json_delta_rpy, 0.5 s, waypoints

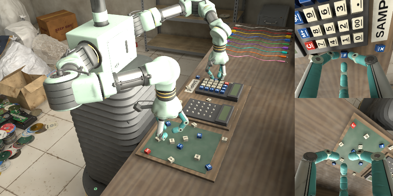R 473 -299 139, 0 0 -100, -1 100 0, 26, tips 0 -21 133, 18 10 133, -18 10 133. L 475 284 34, 0 0 -100, -94 -35 0, 26, tips 0 21 147, 18 -11 146, -18 -10 146. Base. Camera 769 -892 744, -43 70 -57, 88 47 -8

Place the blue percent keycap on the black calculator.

{"right": {"position": {"x": -0.1, "y": -0.1, "z": 0.0}, "thumb": {"thumb_x": 0.0, "thumb_y": -0.1, "thumb_z": 0.0}, "index": {"index_x": -0.2, "index_y": 0.3, "index_z": -0.1}, "middle": {"middle_x": 0.2, "middle_y": 0.3, "middle_z": -0.1}}, "left": {"position": {"x": 0.0, "y": 0.1, "z": -5.3}, "rotation": {"roll": 0.0, "pitch": -0.1, "yaw": 0.0}, "grip": 0.11, "thumb": {"thumb_x": 0.0, "thumb_y": -4.0, "thumb_z": -0.8}, "index": {"index_x": -2.8, "index_y": 1.9, "index_z": -0.2}, "middle": {"middle_x": 8.5, "middle_y": 4.6, "middle_z": 0.4}}, "base": {"forward": 0.0, "left": -0.1, "turn_left": 0.0}}
